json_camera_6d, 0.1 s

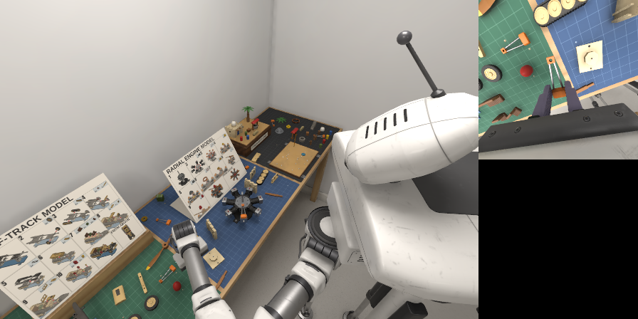R -163 395 881, 3 76 65, 74 -45 49, 25. Base. Camera 965, -3 -76 -65
{"arm": {"position": [-0.163, 0.395, 0.881], "rotation": [-0.667, -0.469, 0.579, 0.744, -0.454, 0.490], "gripper": 0.025}, "base": [0.000, 0.000, 0.000]}

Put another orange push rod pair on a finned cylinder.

{"arm": {"position": [-0.142, 0.346, 0.900], "rotation": [-0.428, -0.579, 0.694, 0.903, -0.303, 0.305], "gripper": 0.020}, "base": [0.000, 0.000, 0.000]}
